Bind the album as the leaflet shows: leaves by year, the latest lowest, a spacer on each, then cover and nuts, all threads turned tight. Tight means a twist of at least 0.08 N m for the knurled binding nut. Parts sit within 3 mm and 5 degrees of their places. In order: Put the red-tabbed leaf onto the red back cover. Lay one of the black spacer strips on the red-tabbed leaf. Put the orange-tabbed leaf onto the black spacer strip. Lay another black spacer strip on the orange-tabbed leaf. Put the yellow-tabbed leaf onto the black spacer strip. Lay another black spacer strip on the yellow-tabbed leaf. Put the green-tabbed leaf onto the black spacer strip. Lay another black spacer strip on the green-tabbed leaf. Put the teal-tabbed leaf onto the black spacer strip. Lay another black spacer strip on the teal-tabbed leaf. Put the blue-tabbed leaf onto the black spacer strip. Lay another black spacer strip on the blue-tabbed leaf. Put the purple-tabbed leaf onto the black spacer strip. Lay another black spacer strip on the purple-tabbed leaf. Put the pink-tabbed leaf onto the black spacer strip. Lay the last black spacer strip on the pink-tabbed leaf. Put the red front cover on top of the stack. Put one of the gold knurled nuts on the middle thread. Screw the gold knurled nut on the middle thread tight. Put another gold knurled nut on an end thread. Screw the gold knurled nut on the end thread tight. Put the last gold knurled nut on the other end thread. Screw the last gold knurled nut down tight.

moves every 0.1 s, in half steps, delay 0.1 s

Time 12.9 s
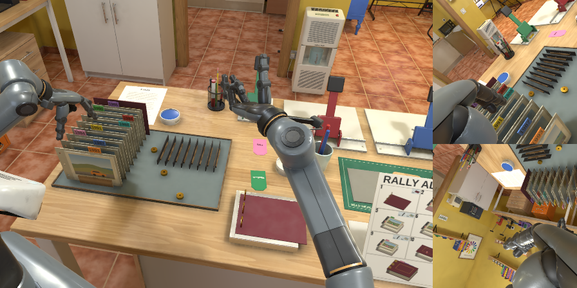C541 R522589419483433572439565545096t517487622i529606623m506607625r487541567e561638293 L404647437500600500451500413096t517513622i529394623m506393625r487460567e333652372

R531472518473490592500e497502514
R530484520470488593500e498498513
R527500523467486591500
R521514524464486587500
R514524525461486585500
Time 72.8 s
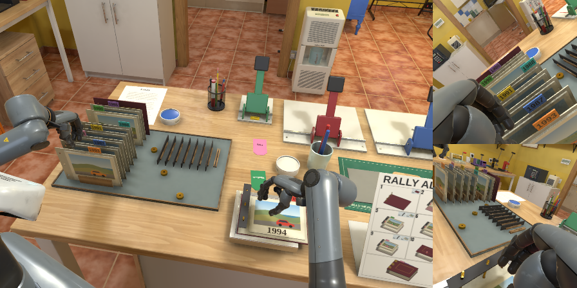C541 R544685401459591497461486591035t517521624i526573625m506573624r487540566e553666299 L396666441502600507487507401013t517468624i525439624m506439625r487460567e325652360

R522496489489534512500 L500502500
R520496488489532512500
R520496488490532511500
R518498487489532512500
R520498488489532512500
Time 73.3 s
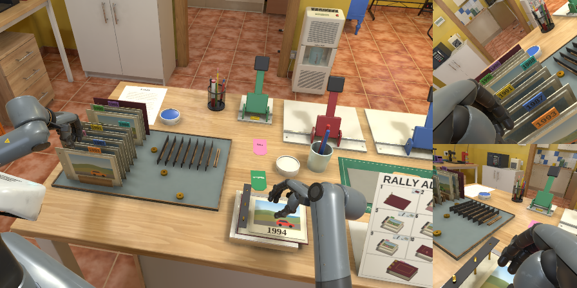C541 R550684398449586503493493599035t517521624i526573625m506573624r487540566e554666290 L396666441501600507487507401013t517468624i525439624m506439625r487460567e325652360

R519498489490530511500
R514498491494524508500
R508500493495516504500
hold
R503500499499502502500
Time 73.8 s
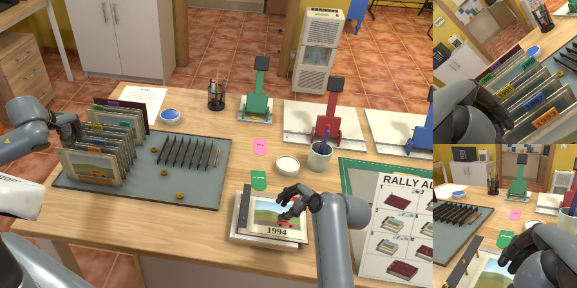C541 R553683396444582509515500599035t517521624i526573625m506573624r487540566e555666283 L396666441501600507487507401013t517468624i525439624m506439625r487460567e325652360

hold
R500500500
R497500501500498500500
R495504506502492496500
R490508511504486493500
R484508519506478492500
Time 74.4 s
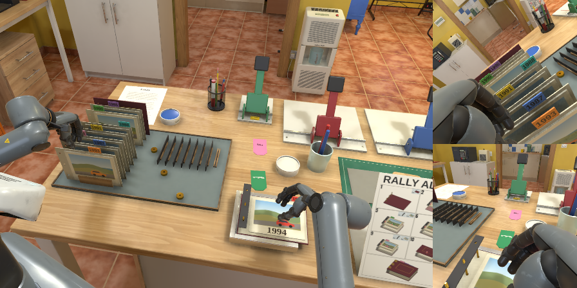C541 R553684396444582508513499599035t517521624i526573625m506573624r487540566e555666284 L396666441501600507487507401013t517468624i525439624m506439625r487460567e325652360

R479506523507470490500
R477504527508466488500
R476502526509466487500
R476500526511466488500
R476500524511466488500
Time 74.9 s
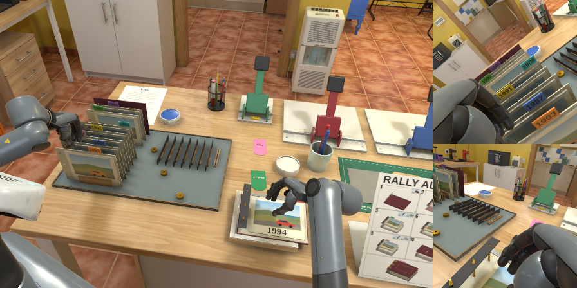C541 R548686402451587499486493599035t517521624i526573625m506573624r487540566e553666295 L396666441501600507487507401013t517468624i525439624m506439625r487460567e325652360

R476500524508466488500
R476498524508468488500
R476498526510466489500
R478500525509466487500
R478500525509468487500
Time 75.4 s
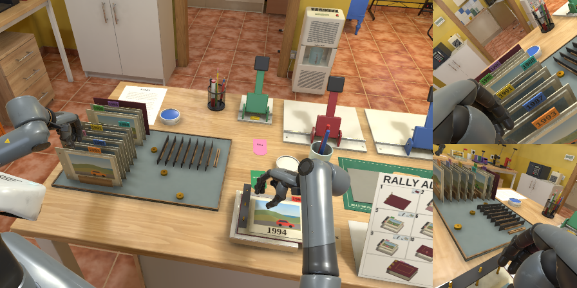C541 R542686408462592493454488588035t517521624i526573625m506573624r487540566e550663308 L396666441501600507487507401013t517468624i525439624m506439625r487460567e325652360

R476498524508468488500
R476498524508466488500
R476498524511466488500
R476500524511466488500
R476502524509468487500
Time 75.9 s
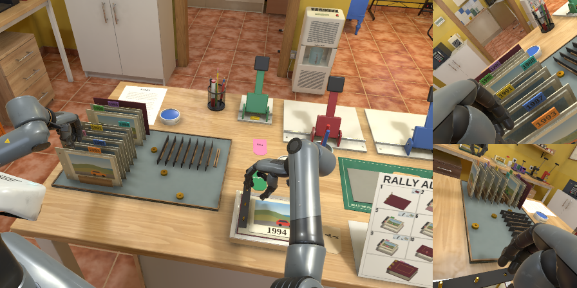C541 R536686415476597492428488568035t517521624i526573625m506573624r487540566e545658321 L396666441501600507487507401013t517468624i525439624m506439625r487460567e325652360

R476502524508468488500
R475502523508466488500
R476502524509466487500
R476504524509468487500
R476506524510468489500
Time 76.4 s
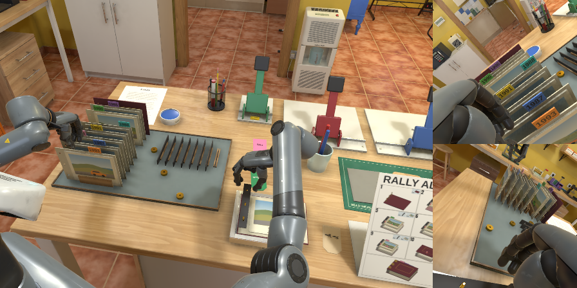C541 R530687422490599494409493540035t517521624i526573625m506573624r487540566e536651333 L396666441501600507487507401013t517468624i525439624m506439625r487460567e325652360

R477510522510468489500
R482514518507474490500
R487516511504482493500
R495514506502492496500
R499512502
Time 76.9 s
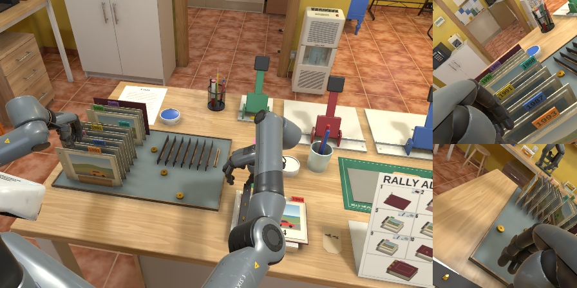C541 R525690427499600499401500516035t517521624i526573625m506573624r487540566e525644343 L396666441501600507487507401013t517468624i525439624m506439625r487460567e325652360

R501514498
R501514498
R505506496499506502500
R508486493497512505500
R517480484494522508500
